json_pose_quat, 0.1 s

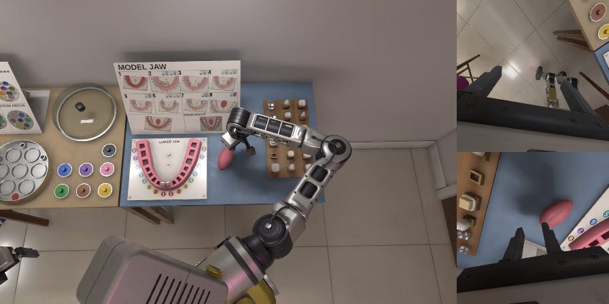R 373 -365 86, 0 0 -100, -5 100 0, 33. L 414 375 259, 0 0 -100, 0 -100 0, 110. Base. Camera 60 -99 1207, 26 -19 -95, -61 -79 -1
{"right": {"position": [0.373, -0.365, 0.086], "rotation": [0.002, -0.026, 1.000, 0.002], "gripper": 0.033}, "left": {"position": [0.414, 0.375, 0.259], "rotation": [0.001, 1.000, 0.000, 0.000], "gripper": 0.110}, "base": [0.000, 0.000, 0.000]}

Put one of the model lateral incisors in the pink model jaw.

{"right": {"position": [0.362, -0.427, 0.086], "rotation": [-0.001, 0.050, 0.999, -0.001]}, "left": {"rotation": [0.000, 1.000, 0.000, 0.000]}}
